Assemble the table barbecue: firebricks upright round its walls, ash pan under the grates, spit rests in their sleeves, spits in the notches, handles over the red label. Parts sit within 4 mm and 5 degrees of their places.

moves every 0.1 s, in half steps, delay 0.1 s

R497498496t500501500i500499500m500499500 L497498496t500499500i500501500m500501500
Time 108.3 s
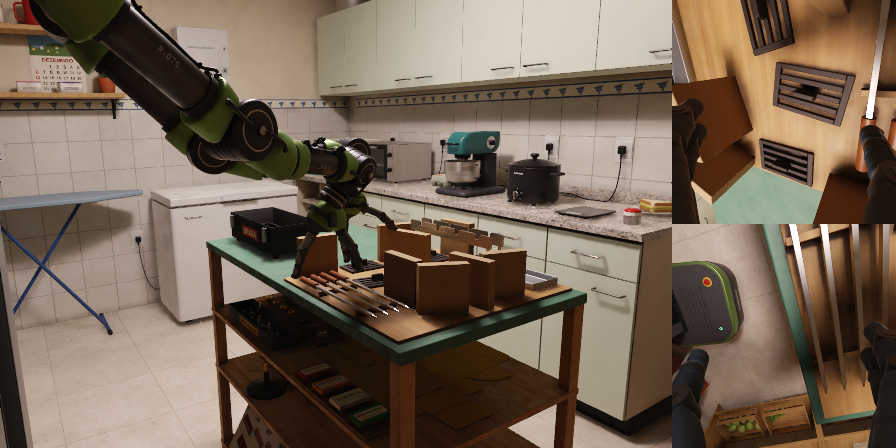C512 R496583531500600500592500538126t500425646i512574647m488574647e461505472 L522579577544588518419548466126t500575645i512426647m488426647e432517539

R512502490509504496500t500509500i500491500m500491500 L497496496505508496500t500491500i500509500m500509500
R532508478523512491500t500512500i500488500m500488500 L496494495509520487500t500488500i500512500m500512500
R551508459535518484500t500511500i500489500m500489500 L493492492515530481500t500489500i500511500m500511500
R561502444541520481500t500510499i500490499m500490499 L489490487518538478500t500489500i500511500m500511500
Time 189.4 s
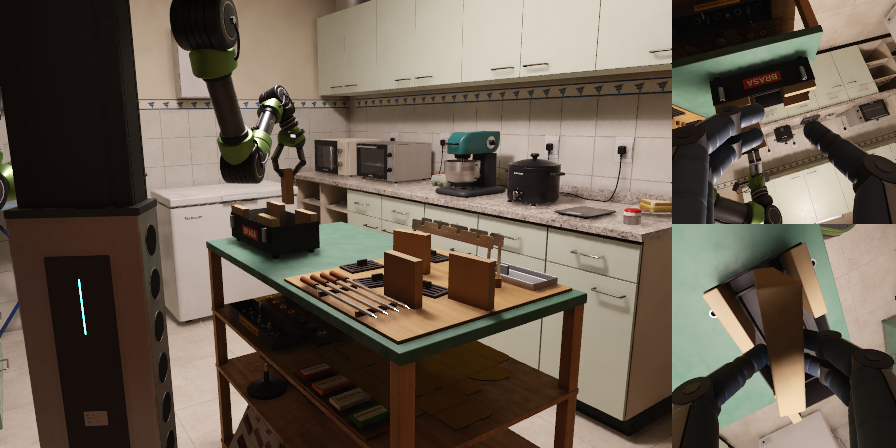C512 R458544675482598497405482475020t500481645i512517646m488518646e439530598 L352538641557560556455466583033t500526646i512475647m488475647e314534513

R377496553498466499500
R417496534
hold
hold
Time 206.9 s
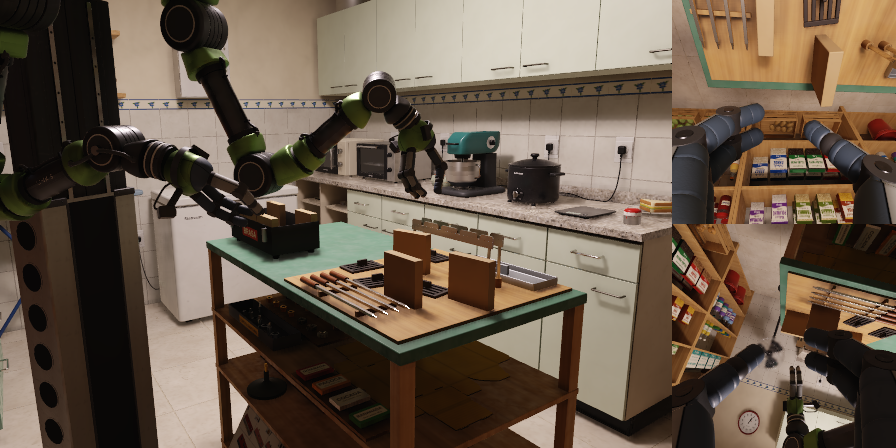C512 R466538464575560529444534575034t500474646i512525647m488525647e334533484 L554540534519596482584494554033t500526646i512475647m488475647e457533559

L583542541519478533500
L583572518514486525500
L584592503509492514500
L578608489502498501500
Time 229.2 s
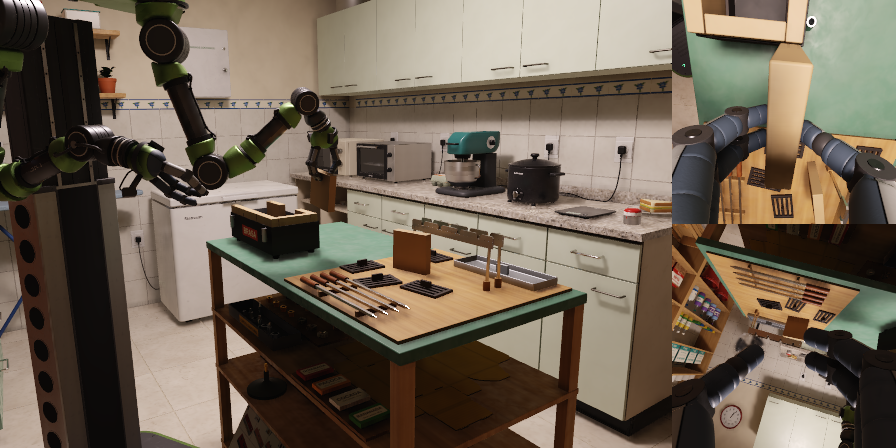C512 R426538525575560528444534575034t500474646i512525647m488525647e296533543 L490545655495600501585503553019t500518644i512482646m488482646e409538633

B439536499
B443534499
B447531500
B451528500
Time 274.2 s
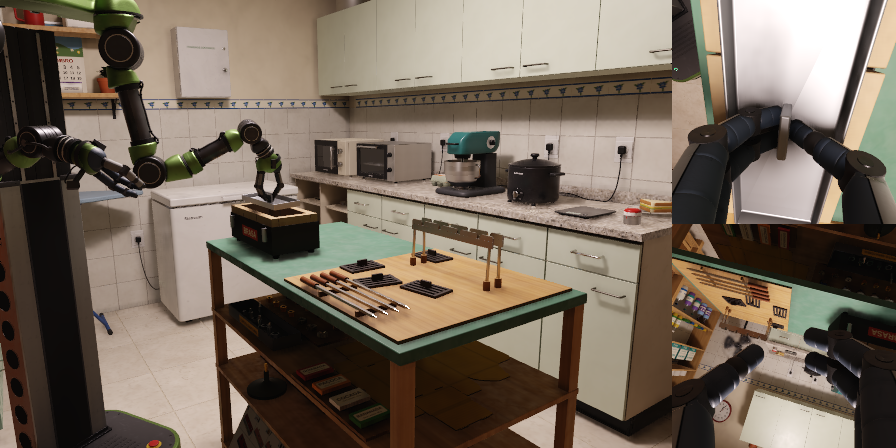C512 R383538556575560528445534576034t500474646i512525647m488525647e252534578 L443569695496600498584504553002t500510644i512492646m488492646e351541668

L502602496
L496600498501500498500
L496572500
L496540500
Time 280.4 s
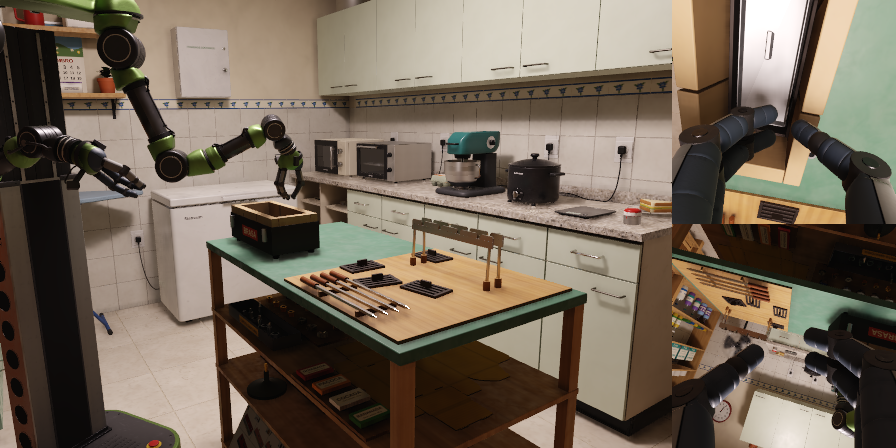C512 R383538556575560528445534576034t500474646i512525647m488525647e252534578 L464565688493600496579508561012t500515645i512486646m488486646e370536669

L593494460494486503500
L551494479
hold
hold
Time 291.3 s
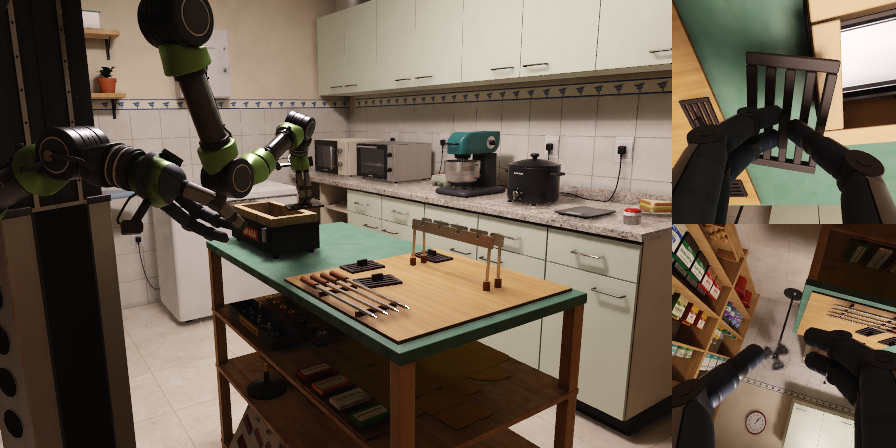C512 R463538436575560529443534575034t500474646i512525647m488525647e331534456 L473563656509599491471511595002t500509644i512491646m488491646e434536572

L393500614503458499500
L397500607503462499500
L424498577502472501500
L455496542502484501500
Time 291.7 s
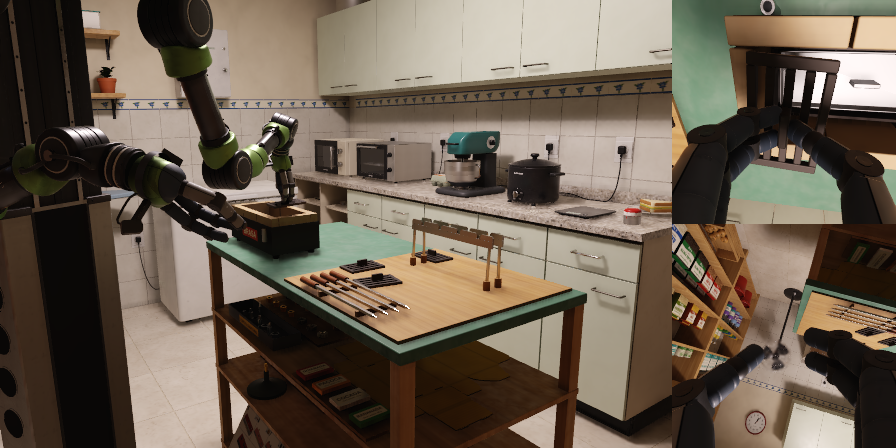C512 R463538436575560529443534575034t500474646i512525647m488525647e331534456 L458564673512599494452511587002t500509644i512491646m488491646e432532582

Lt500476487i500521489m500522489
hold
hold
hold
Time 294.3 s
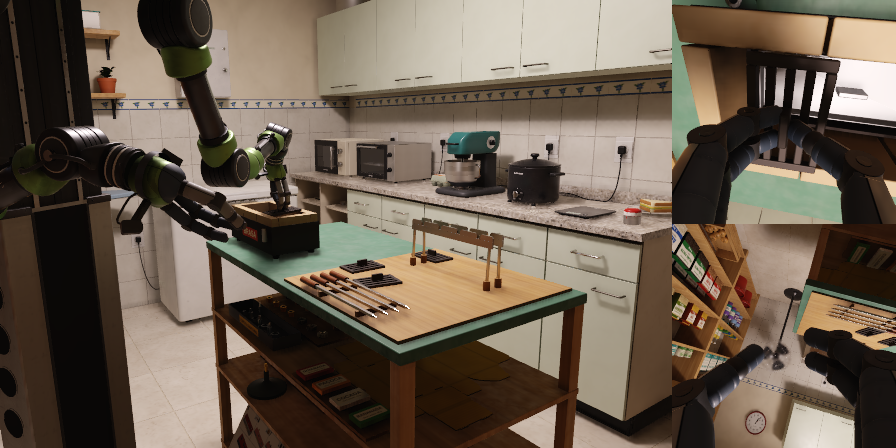C512 R463538436575560529444534575034t500474646i512525647m488525647e331534456 L455572678514599493448513585002t500510644i512491646m488491646e430531585

L503510499494500508500
R499500497
L500498500
hold
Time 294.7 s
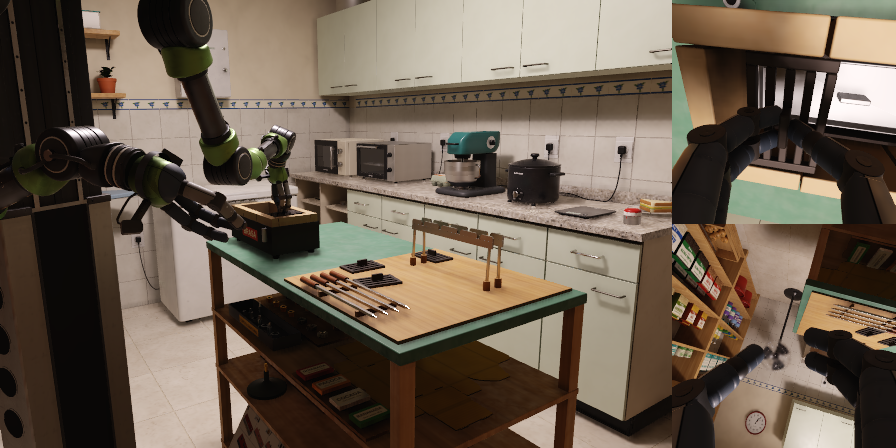C512 R463538436575560529444534575034t500474646i512525647m488525647e331534456 L455574678511599490448514584002t500510644i512491646m488491646e432530587

hold
hold
L499522497501500503500
L499550497
L499572497
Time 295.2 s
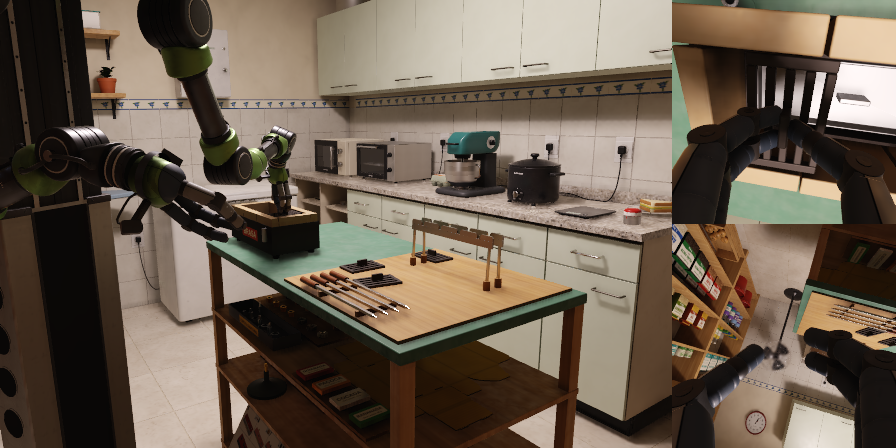C512 R463538436575560529444534575034t500474646i512525647m488525647e331534456 L455576678510599490448513584002t500510644i512491646m488491646e432530587

L498576499
L498568499
L497554496
L497534496
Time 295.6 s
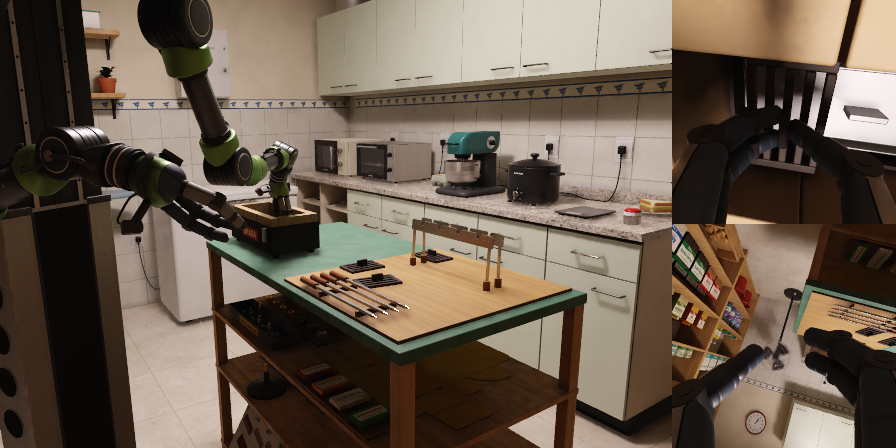C512 R463538436575560529444534575034t500474646i512525647m488525647e331534456 L455588678509599490448513584002t500510644i512491646m488491646e432530586

hold
hold
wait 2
L498500499t500488494i500511495m500512495
Lt500501500i500501500m500501500
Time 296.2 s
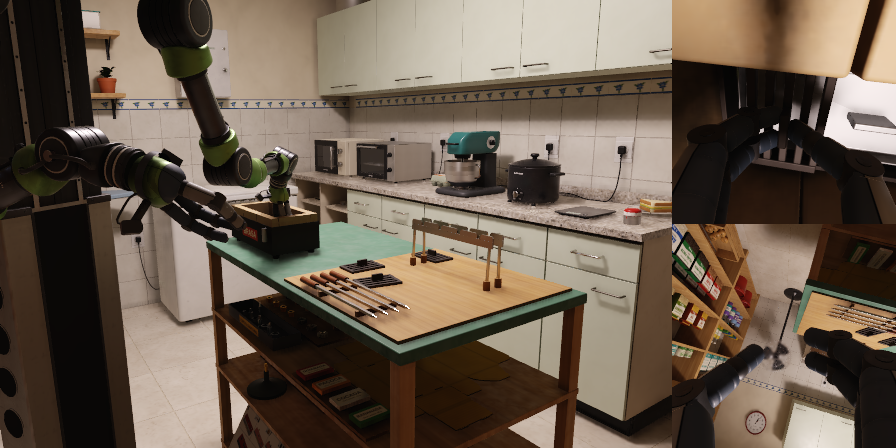C512 R463538436575560529444534575034t500474646i512525647m488525647e331534456 L455591678509599491448513584002t500510644i512490646m488491647e432530586

Lt500502500i500499500m500499500
Lt500502500i500497500m500497500
Lt500502500i500497500
Lm500498500
Lt500503501
Lt500504501
hold
Lt500505501
L498492499t500505501
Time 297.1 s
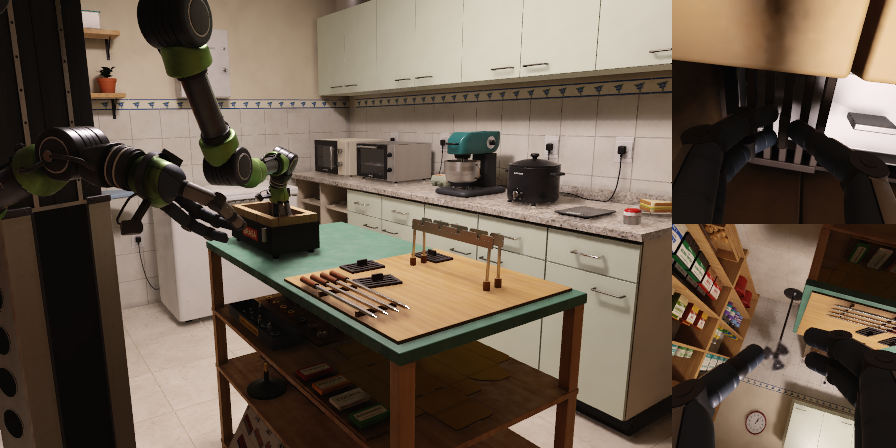C512 R463538436575560529444534575034t500474646i512525647m488525647e331534456 L455591678509599491448513584008t500512644i512487646m488487647e432530586

L498478499
L498450499t500505501
L499414497t500500501i500499500m500498500
L502386496
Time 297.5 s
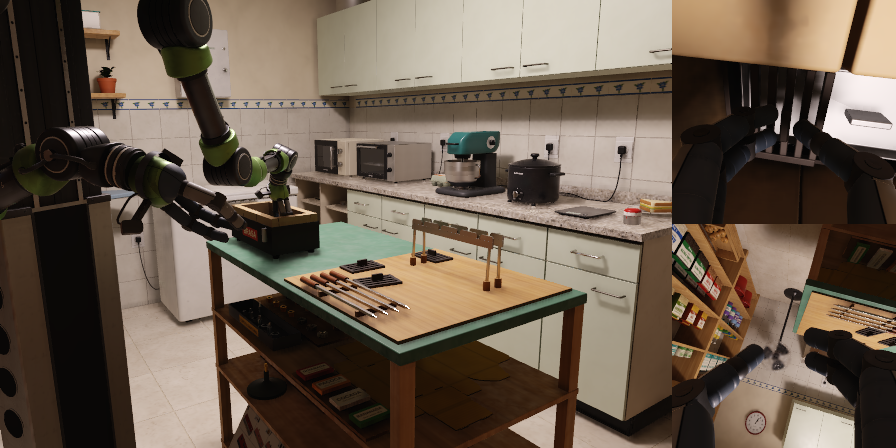C512 R463538436575560529444534575034t500474646i512525647m488525647e331534456 L455587678509599491448513584013t500517645i512487646m488487647e432530586

L503372495
L517382480i500499500
L544410455499502502500t500501500
L572444427t500501500
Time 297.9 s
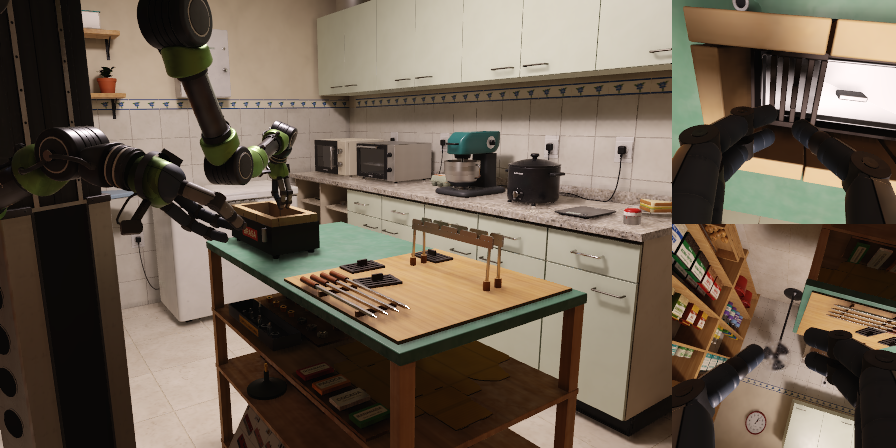C512 R463538436575560529444534575034t500474646i512525647m488525647e331534456 L456569676509599491447512584013t500515645i512486646m488485647e432530587

L591472408
L600488399
L601496397
L601498397499502502500
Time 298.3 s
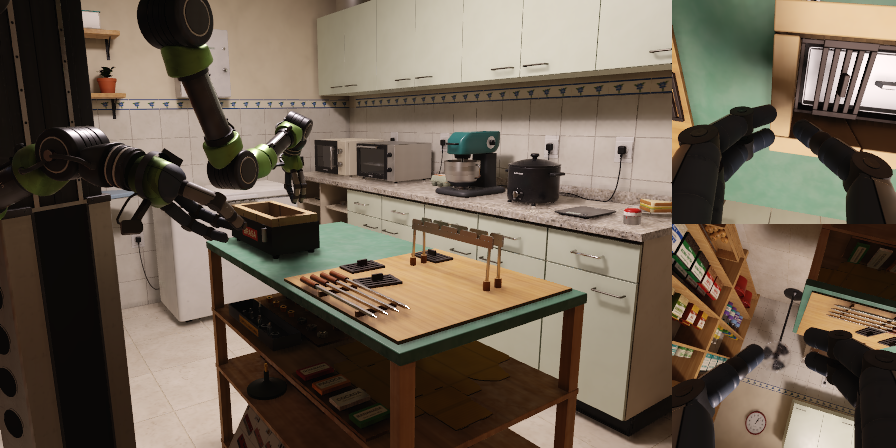C512 R463538436575560529444534575034t500474646i512525647m488525647e331534456 L470564663508599491448512585014t500516645i512485646m488485647e436532581

L601498397
L603498398
L603500398
L603498398
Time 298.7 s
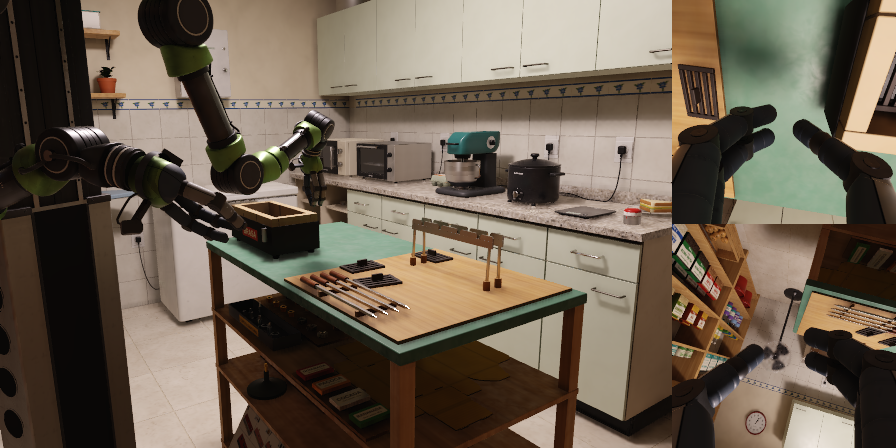C512 R463538436575560529444534575034t500474646i512525647m488525647e331534456 L486564647507599491449511585014t500516645i512485646m488485647e440534573

L602498395
L602498395497502501500
L601498397
L601498397499502502500
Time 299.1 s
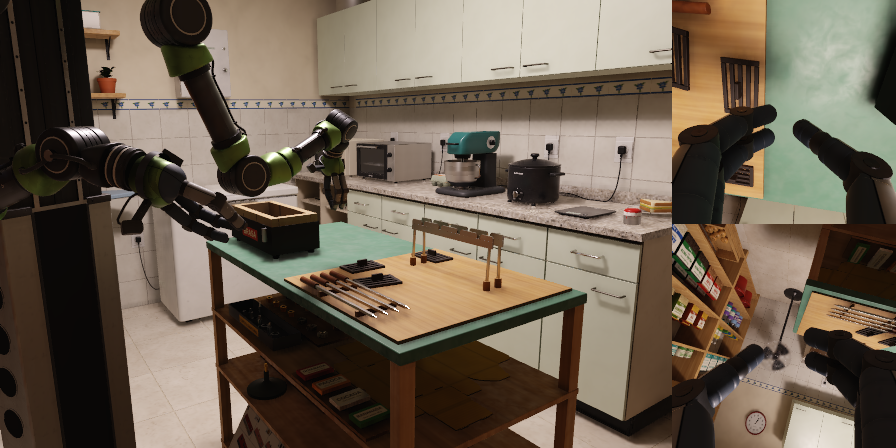C512 R463538436575560529444534575034t500474646i512525647m488525647e331534456 L502564631507599491449511585014t500516645i512485646m488485647e445534568

L601498397
L584498413
L553498442
hold
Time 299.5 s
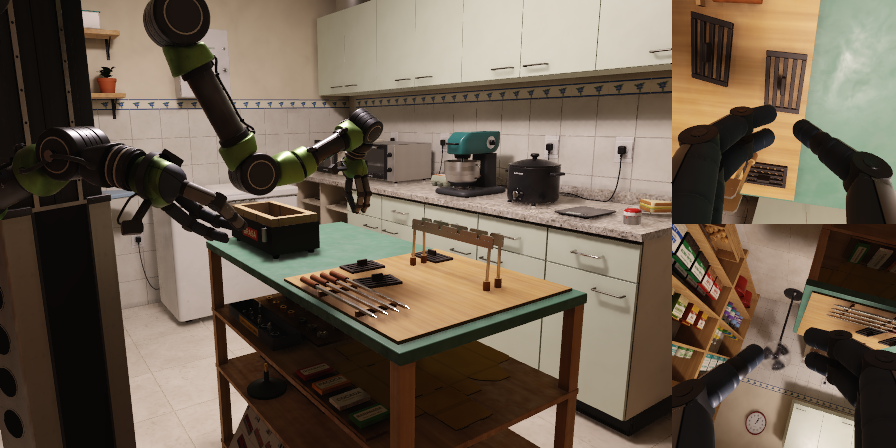C512 R463538436575560529444534575034t500474646i512525647m488525647e331534456 L518564616506599491449511586014t500516645i512485646m488485647e452533564

hold
hold
hold
L498498499
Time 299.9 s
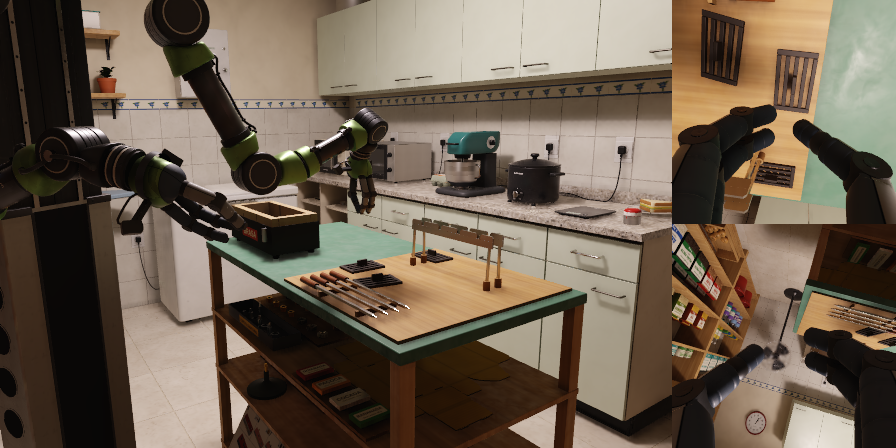C512 R463538436575560529444534575034t500474646i512525647m488525647e331534456 L519564614506599491449511586014t500516645i512485646m488485647e453532564

L498518499t500501500i500498500m500498500
L498556499
L496594498
L496616498t500501500
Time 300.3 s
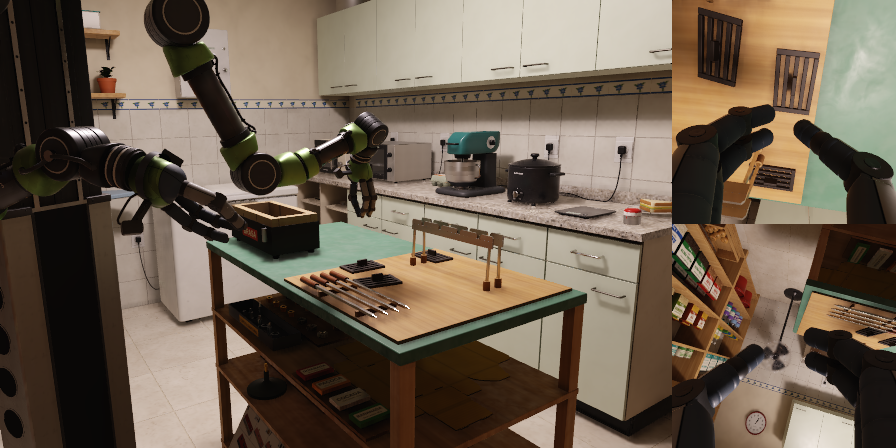C512 R463538436575560529444534575034t500474646i512525647m488525647e331534456 L520569614506599490449511586016t500517645i512484647m488484647e453532563

L496624498
L496626498
L496616498500502500500
L496596498
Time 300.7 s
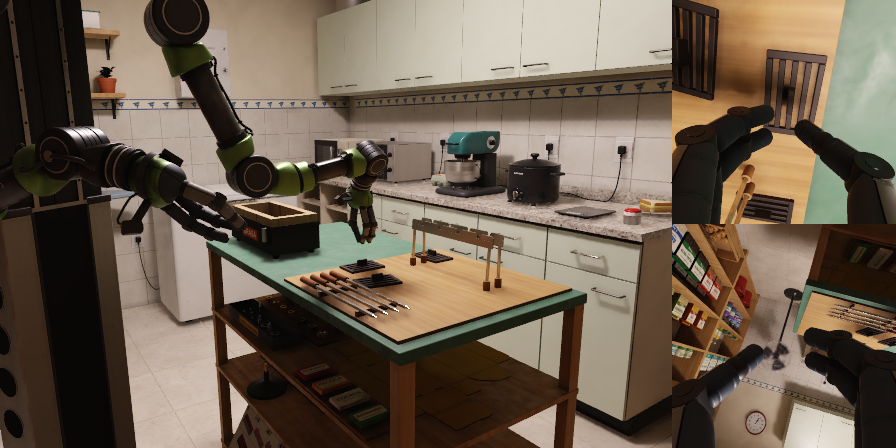C512 R463538436575560529444534575034t500474646i512525647m488525647e331534456 L520588614505599490449511586017t500518645i512483647m488483647e450534562

L496572498
L496554498
L496538498
hold
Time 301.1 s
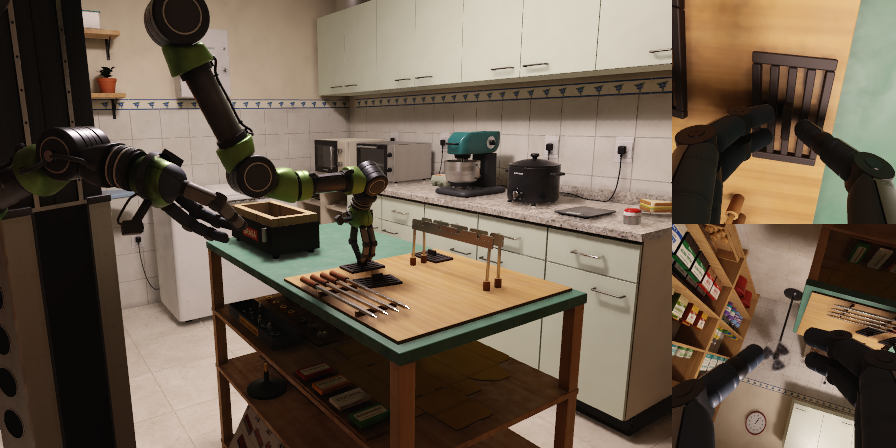C512 R463538436575560529443534575034t500474646i512525647m488525647e331534456 L520600613505599490450511586017t500518645i512483647m488483647e450534562

hold
L498502499
hold
hold
hold
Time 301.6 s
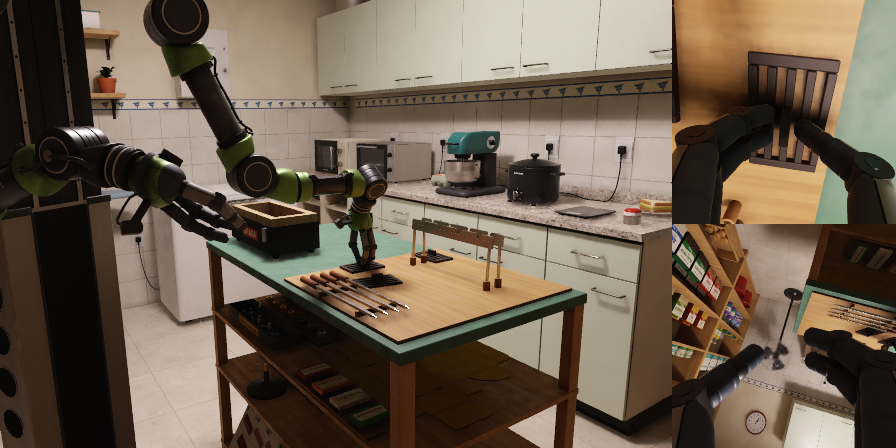C512 R463538436575560529444534575034t500474646i512525647m488525647e331534456 L519602614505599490450511586017t500517645i512483647m488483647e450533562

Lt500496501i500505500m500506500
hold
Li500505500m500506499
Lt500495500i500505500m500506499
Lt500495500i500505500m500506500
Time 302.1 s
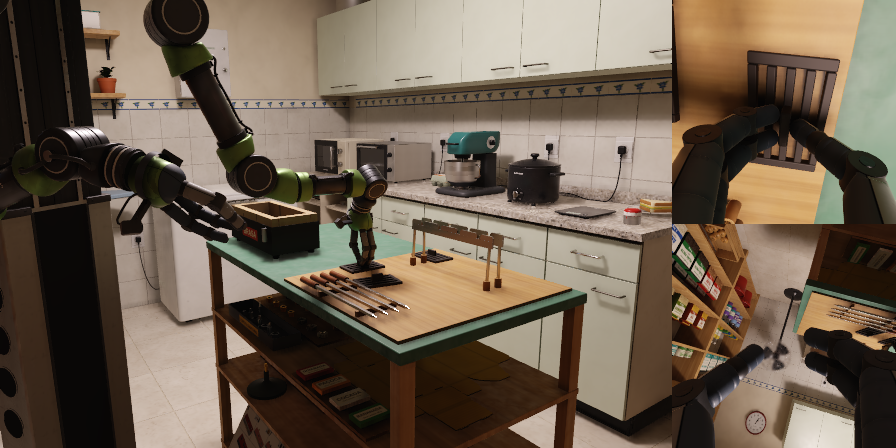C512 R463538436575560529444534575034t500474646i512525647m488525647e331534456 L519602614505599491450511586008t500513646i512488647m488489647e451533562

Lt500499500i500505500m500501500
Lt500495498i500504498m500504498
Lt500485492i500511494m500512494
Lt500475486i500518490m500519490
Lt500473484i500521489m500521489
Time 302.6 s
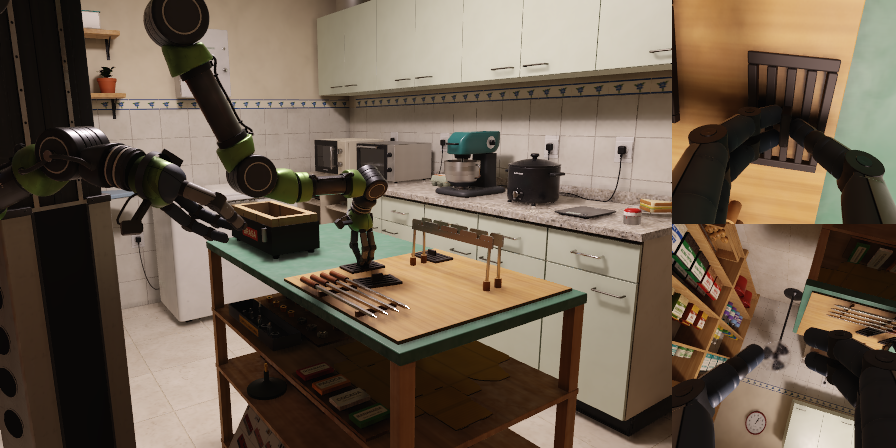C512 R463538436575560529444534575034t500474646i512525647m488525647e331534456 L520602614505599490450511586003t500511645i512491646m488491647e451534562

hold
Lm500521489
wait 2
L498488499
L498470499
L498440499
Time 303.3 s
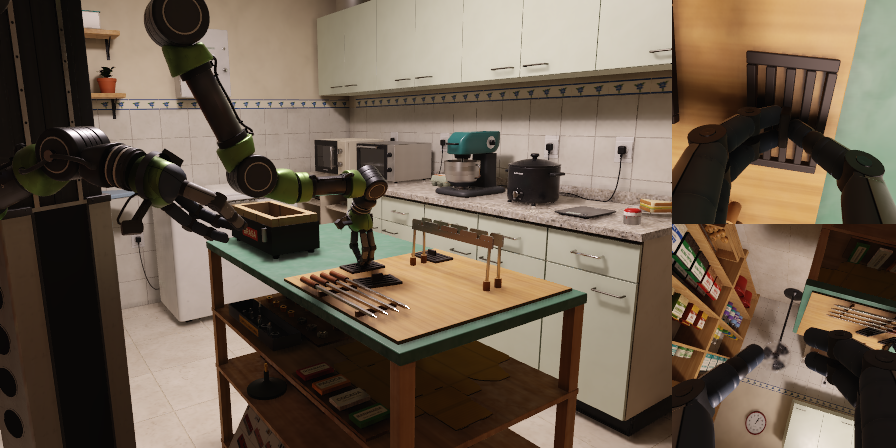C512 R463538436575560529444534575034t500474646i512525647m488525647e331534456 L519602613505599490450511586002t500510644i512491646m488491646e450534562

L497402501
L496374500
L496356500
L493354501
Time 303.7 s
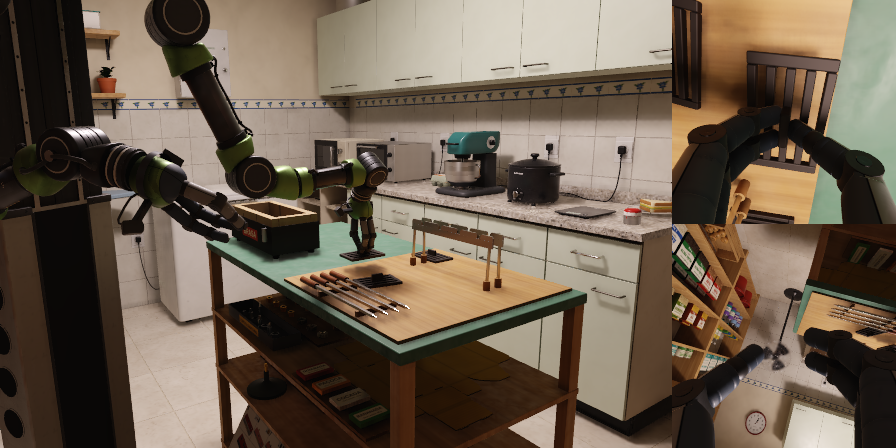C512 R463538436575560529444534575034t500474646i512525647m488525647e331534456 L520591614505599490450511586002t500510644i512491646m488491646e450534562

L488354505
L467378524498498499500
L433418551501498498500
L400456574502498496500
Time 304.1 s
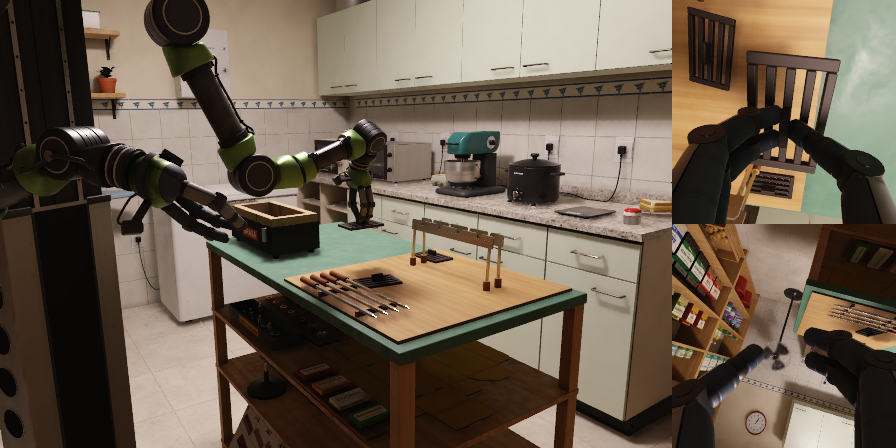C512 R463538436575560529444534575034t500474646i512525647m488525647e331534456 L518569615506599491450511586002t500510644i512491646m488491646e451533563

L382482587502498496500
L375490593502498496500
L374494595504496497500t500475486m500522489
L374496595505496496500
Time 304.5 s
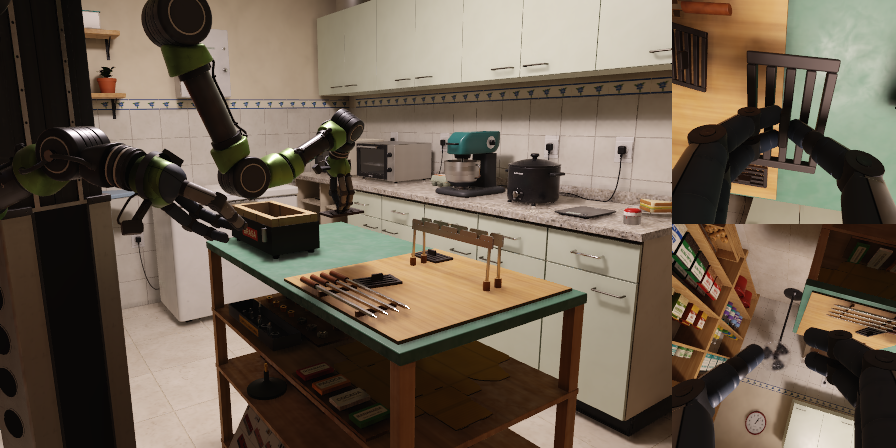C512 R463538436575560529443534575034t500474646i512525647m488525647e331534456 L503564627508599491449512585002t500510644i512491646m488491646e444535566

L374496595
L372498594504498497500
L374496595504498497500
L393496580504498497500
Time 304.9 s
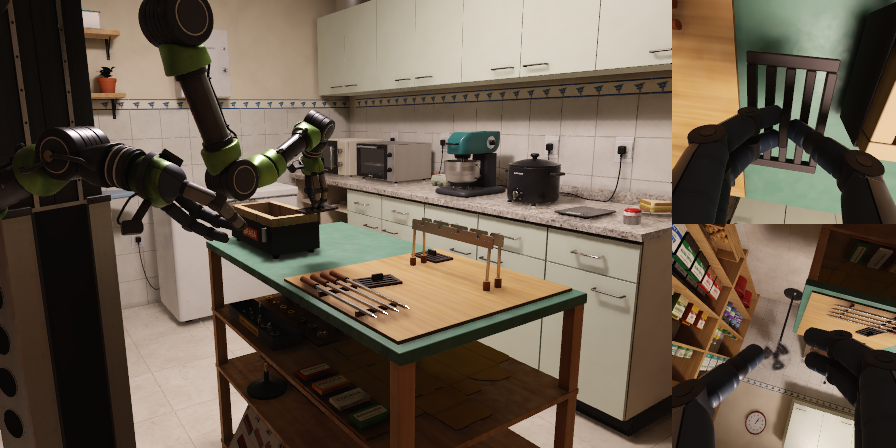C512 R463538436575560529443534575034t500474646i512525647m488525647e331534456 L484564643510599492448512585002t500510644i512491646m488491646e437536568

L428496551504498497500
hold
hold
hold
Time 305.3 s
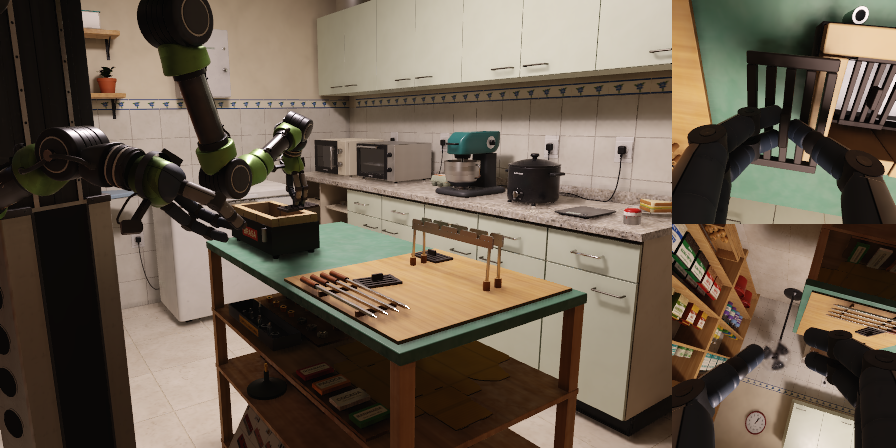C512 R463538436575560529444534575034t500474646i512525647m488525647e331534456 L470564653512599494447512584002t500510644i512491646m488491646e433536571

hold
hold
B498501500
B490506500
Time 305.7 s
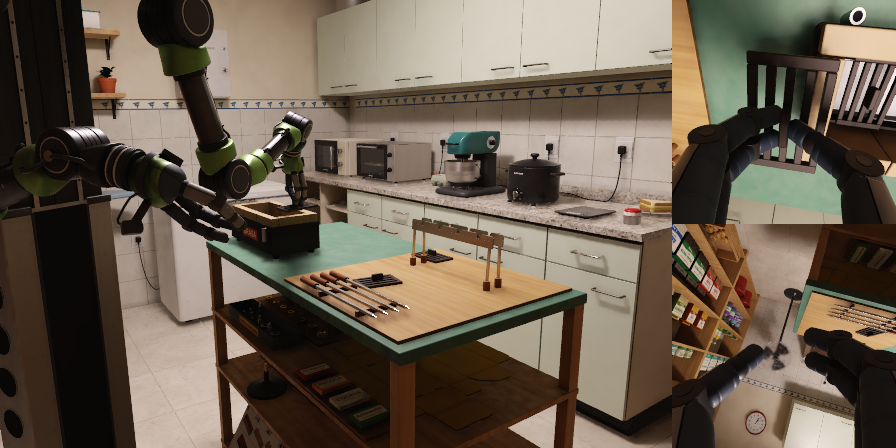C512 R463538436575560529444534575034t500474646i512525647m488525647e331534456 L470564653512599494447511584002t500510644i512491646m488491646e433536571

B479512500
B469519500
B460524500
L493500510 B451529499
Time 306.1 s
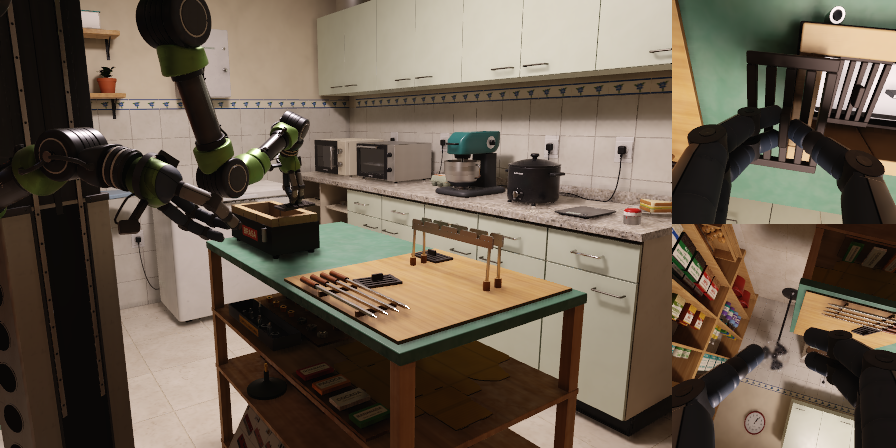C512 R459539441574560529443534575034t500474646i512525647m488525647e326533463 L466564659511599495447510584002t500510644i512491646m488491646e428536578

B445533499
B443535500
B442535500
B443534500
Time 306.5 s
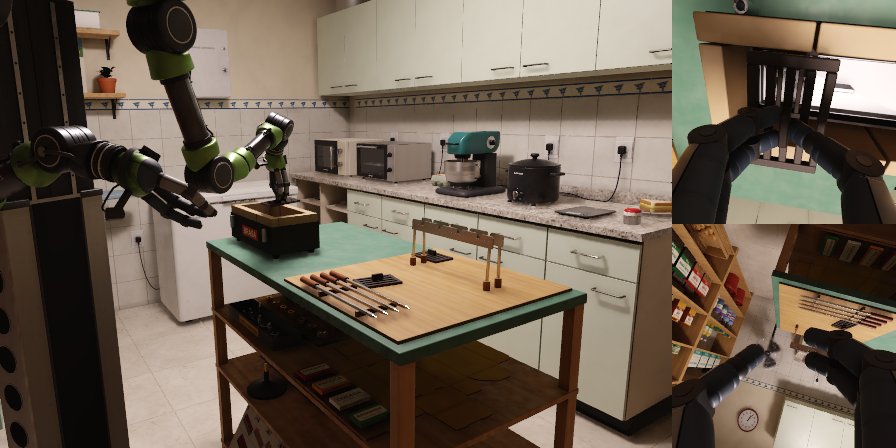C512 R445538464575560529444534575034t500474646i512525647m488525647e313533485 L452564682512599494447511584002t500510644i512491646m488491646e415536599

B446532499
B452529500
B459524500
B468519500
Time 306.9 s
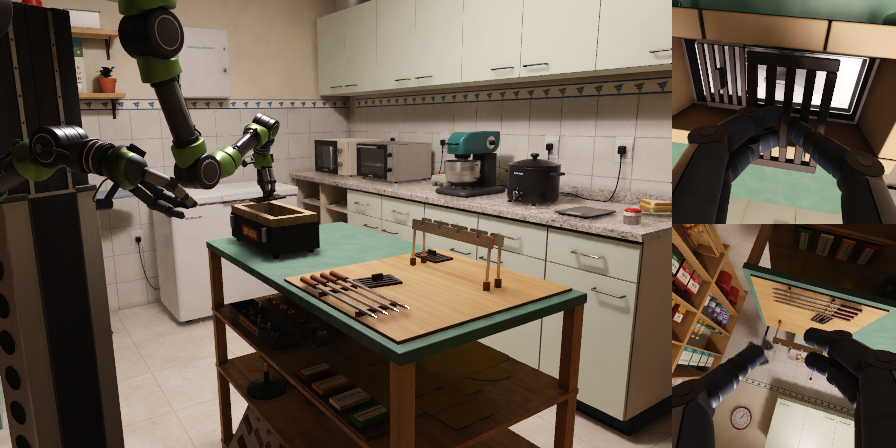C512 R431538487575560528444535575034t500474646i512525647m488525647e300534507 L438564704512599494448511584002t500510644i512491646m488491646e401536621

B479513499
B490506500
Lt500476487m500522488
hold
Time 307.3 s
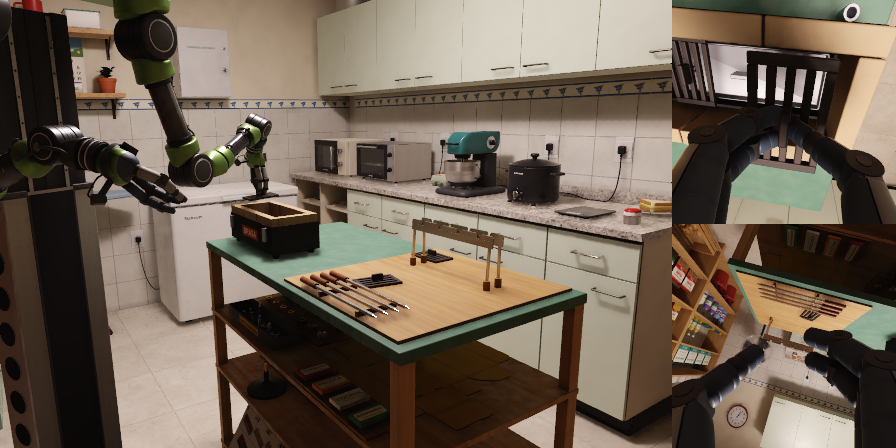C512 R424538497575560528444535575034t500474646i512525647m488525647e294534517 L432564714512599494448512584002t500510644i512491646m488491646e395536631

hold
hold
hold
hold
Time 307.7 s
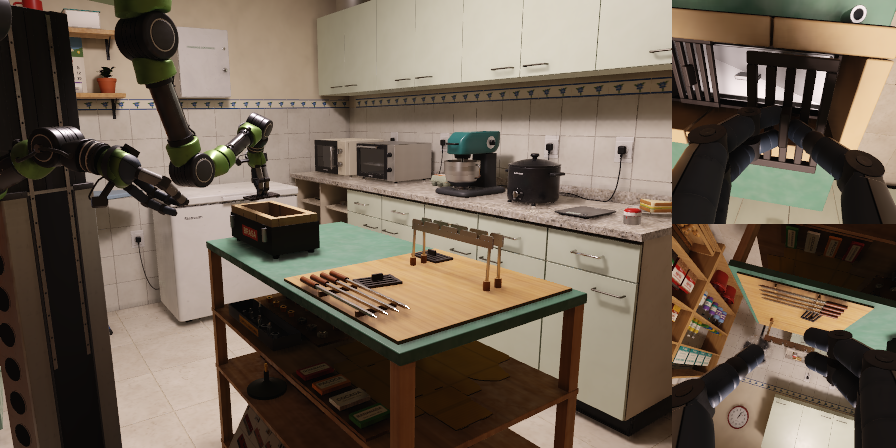C512 R426539495575560529444534575034t500474646i512525647m488525647e294534516 L433564712511599494448511584002t500510644i512491646m488491646e395536631

hold
hold
hold
hold
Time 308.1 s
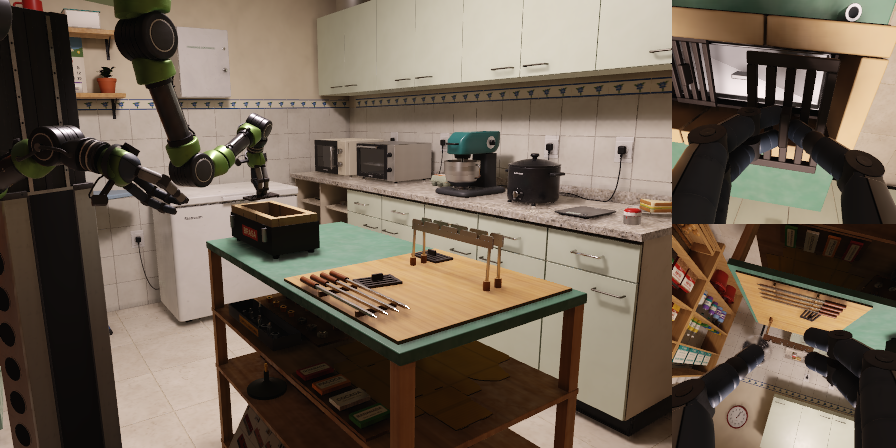C512 R425538496575560529444534575034t500474646i512525647m488525647e293534516 L433564713512599494448511584002t500510644i512491646m488491646e395536631

hold
hold
L499518497499500497500
L501536494497502496500
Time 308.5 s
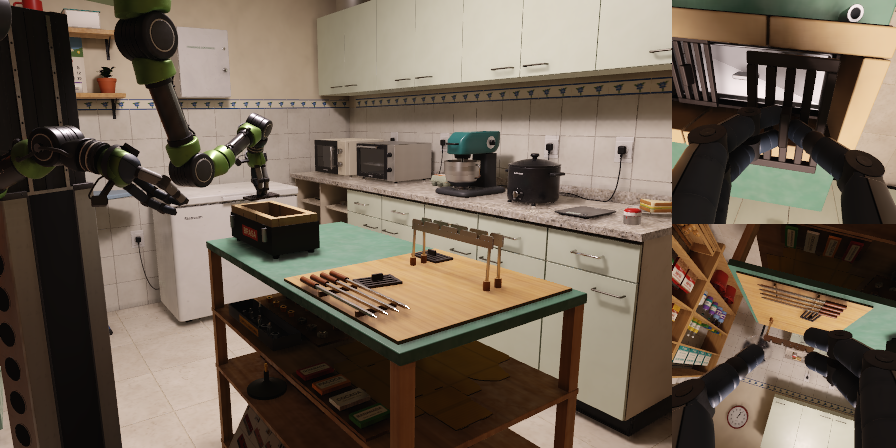C512 R425538496575560529444534575034t500474646i512525647m488525647e294534516 L433564713512599494448511584002t500510644i512491646m488491646e395536631

L500536491
L499522493499500497500
hold
hold
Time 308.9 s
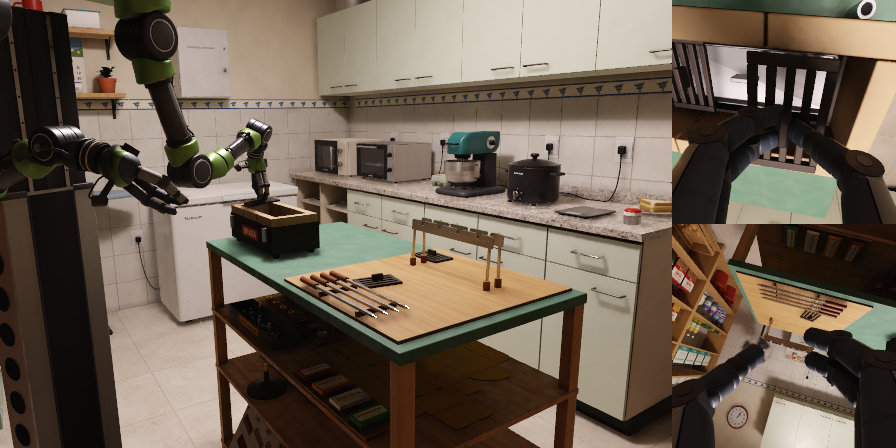C512 R425538496575560529444534575034t500474646i512525647m488525647e294534516 L433569712513599493448513585002t500510644i512491646m488491646e394537629

hold
hold
L500504500
L500510500501502498500
L498514499
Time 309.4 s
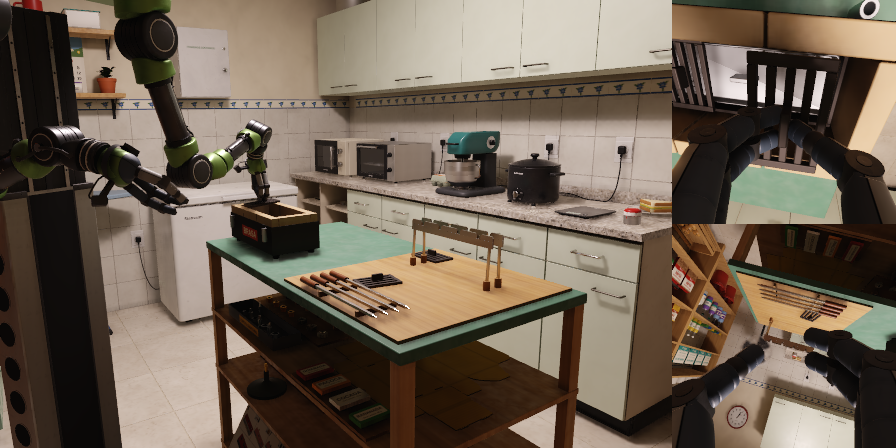C512 R425538496575560529444534575034t500474646i512525647m488525647e294534516 L433570712513599493448513584002t500510644i512491646m488491646e394537629

L496514498500502500500
L498516499497500505500
L500516500494500508500
L502512501494500508500
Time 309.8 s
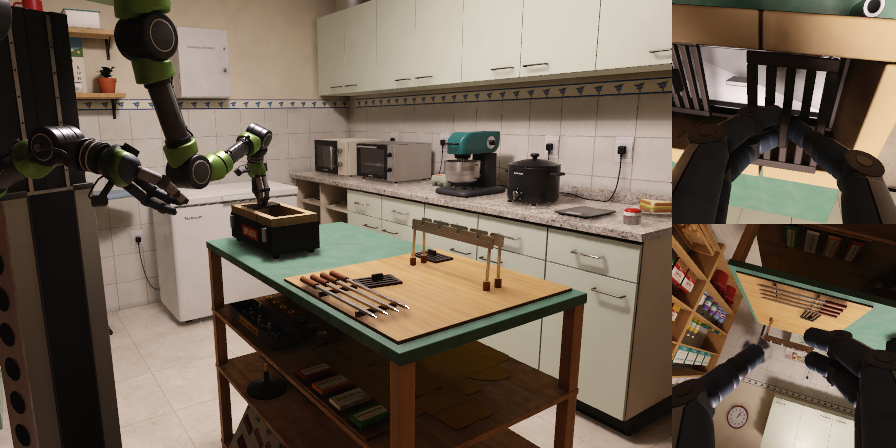C512 R425538496575560529444534575034t500474646i512525647m488525647e294534516 L433573712513599493448513585002t500510644i512491646m488491646e394537629

hold
hold
hold
Li500521489m500523487
